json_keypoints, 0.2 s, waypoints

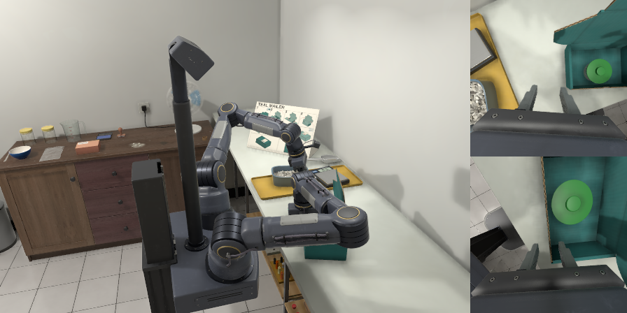R 375 -27 88, 5 -2 -100, 94 -35 5, 40. L 480 207 181, 30 -10 -95, -47 -88 -6, 46. Base. Camera -96 -1046 935, 19 88 -43, 97 -23 -4
{"right": {"points": [369.0, -25.1, 208.2, 347.1, -17.0, 86.8, 403.3, -37.7, 90.1]}, "left": {"points": [443.8, 218.6, 294.9, 464.4, 178.2, 179.0, 495.2, 236.2, 182.9]}, "base": [0.0, 0.0, 0.000]}

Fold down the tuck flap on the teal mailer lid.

{"right": {"points": [370.1, -25.7, 183.6, 366.9, -24.4, 63.3, 385.6, -31.3, 64.3]}, "left": {"points": [444.1, 218.6, 294.5, 464.6, 178.1, 178.6, 495.5, 236.2, 182.5]}, "base": [0.0, 0.1, 0.000]}
